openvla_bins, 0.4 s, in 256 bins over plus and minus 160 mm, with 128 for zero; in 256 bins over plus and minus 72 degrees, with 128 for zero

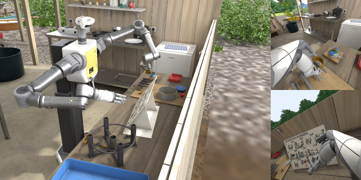R -122 38 1436, 37 10 92, 90 22 -39, 104, tips 9 -10 133, 25 112 135, 7 113 135, -11 113 131. L 118 -183 2067, 36 64 67, 63 36 -69, 30, tips 13 -18 134, 17 -78 135, 7 -49 68, -11 -46 60. Base. Camera 933, 3 -89 -45

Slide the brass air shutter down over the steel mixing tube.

128 127 129 128 128 128 255 128 128 128 128 128 128 128 128 128 128 128 128 128 128 129 128 128 128 36 128 128 128 128 128 128 128 128 128 128 128 128 128 124 128
